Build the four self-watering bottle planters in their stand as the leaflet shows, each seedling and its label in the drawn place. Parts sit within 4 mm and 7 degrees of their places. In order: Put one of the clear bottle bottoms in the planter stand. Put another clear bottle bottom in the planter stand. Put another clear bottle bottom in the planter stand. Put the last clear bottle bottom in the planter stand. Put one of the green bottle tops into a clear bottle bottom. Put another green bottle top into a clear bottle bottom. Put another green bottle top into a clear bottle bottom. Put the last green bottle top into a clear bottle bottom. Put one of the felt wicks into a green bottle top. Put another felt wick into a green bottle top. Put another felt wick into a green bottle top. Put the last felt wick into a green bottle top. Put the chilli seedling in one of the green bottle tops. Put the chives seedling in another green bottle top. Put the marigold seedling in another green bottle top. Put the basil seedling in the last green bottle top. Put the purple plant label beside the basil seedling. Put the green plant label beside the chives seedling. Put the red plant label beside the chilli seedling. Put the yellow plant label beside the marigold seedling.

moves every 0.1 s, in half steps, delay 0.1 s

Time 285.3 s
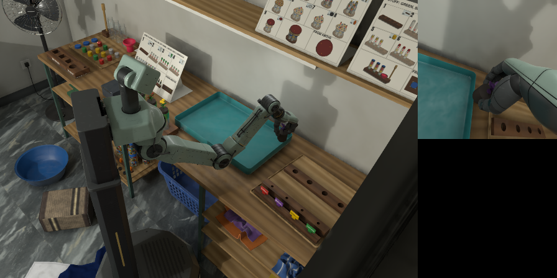C543 R607816611501600500590499544042t520526648i530587650m508588650r486552568e525816562

R428486572499486501500
R428486569500488500500
R431484567501488501500
R441486557500490503500
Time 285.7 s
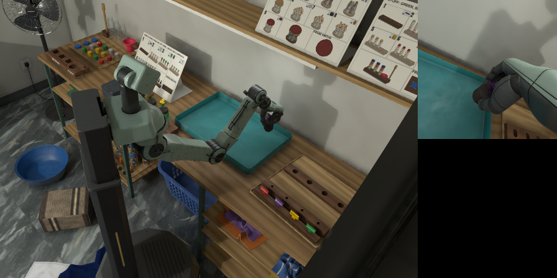C543 R591812627501600500585499553042t520526648i530587650m508588650r486552568e519816571

R456490544499492501500
R478494523
R494498505501498501500
hold
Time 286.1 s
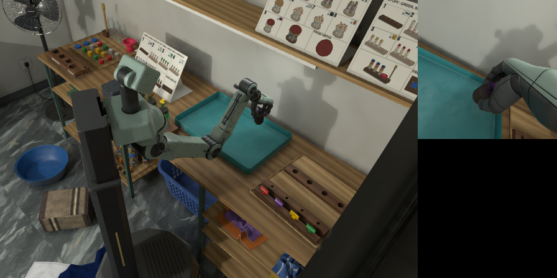C543 R583810634501600499582500557042t520526648i530587650m508588650r486552568e516816574

hold
hold
hold
hold
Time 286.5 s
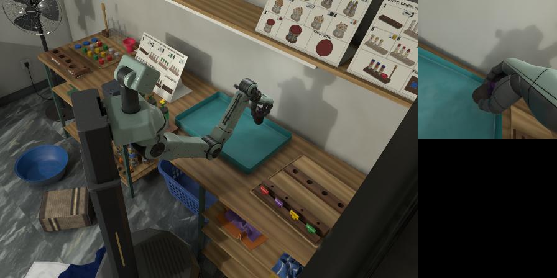C543 R583811634500600500582500557042t520526648i530587650m508588650r486552568e517816574

hold
R500500500
Re494496497
Re493492495
Re492492494
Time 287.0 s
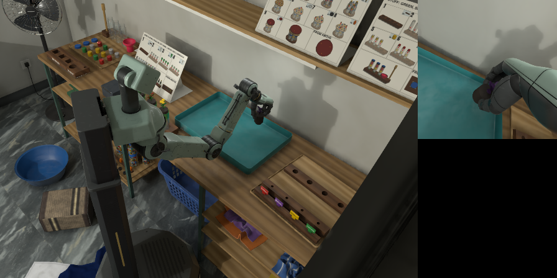C543 R583810634500600500582500557042t520526648i530587650m508588650r486552568e516815574

Re490492493
Re489488491
Re488486490
Re488486490
